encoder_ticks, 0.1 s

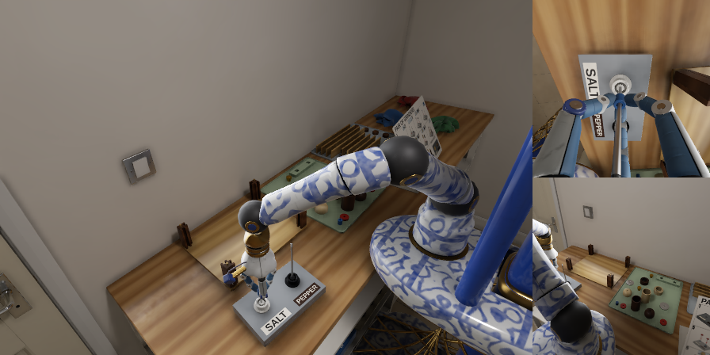R joints -80 47 -36 83 32 59 73, 347 462 104, -1 2 -100, 81 -59 -2, 11, tips 0 -17 146, 12 6 146, -9 4 146. Torso joints 574. Base. Camera -47 794 812, 59 -58 -56, -72 -69 -6
1136,2586,1639,2987,2407,2724,2878,11,0,-17,146,12,6,146,-9,4,146,574,0,0,2048

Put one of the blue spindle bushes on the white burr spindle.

1136,2586,1639,2987,2407,2724,2877,12,0,-18,146,13,7,146,-9,5,146,574,0,0,2048
